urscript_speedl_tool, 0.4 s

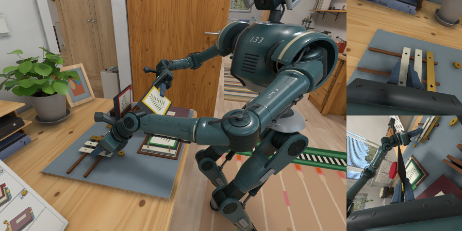R -44 348 814, -1 36 -93, -62 73 29, 4. L -253 450 552, -71 68 16, 22 0 98, 21. Base. Camera 1255, 1 48 88, 100 -3 0

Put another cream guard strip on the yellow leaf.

speedl(in_tool([-0.021, -0.034, 0.084, 0.13, -0.09, 0.66]), a=5) # right
rq_move(254) # right
speedl(in_tool([0.024, -0.001, -0.026, 0.00, 0.00, 0.00]), a=5) # left
rq_move(255) # left
set_base([0.000, 0.000, 0.000])
